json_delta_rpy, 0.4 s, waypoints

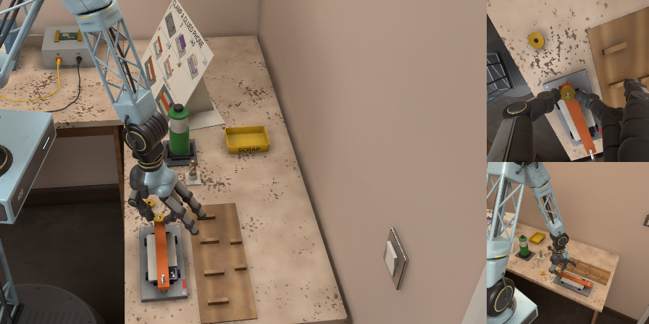R 491 24 922, 6 1 -100, 98 -17 6, 23, tips 0 -24 175, 30 106 171, 0 22 177, -30 106 171. Camera 751 -1172 2114, -3 77 -64, 100 7 4

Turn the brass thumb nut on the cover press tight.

{"arm": {"position": {"x": 0.4, "y": 2.3, "z": 0.3}, "rotation": {"roll": 1.1, "pitch": 0.1, "yaw": -17.3}, "grip": 0.05, "thumb": {"thumb_x": 0.0, "thumb_y": 17.8, "thumb_z": -6.4}, "index": {"index_x": 0.0, "index_y": -7.3, "index_z": 3.2}, "middle": {"middle_x": 0.0, "middle_y": -28.8, "middle_z": -12.2}, "ring": {"ring_x": 0.0, "ring_y": -8.0, "ring_z": 5.0}}}
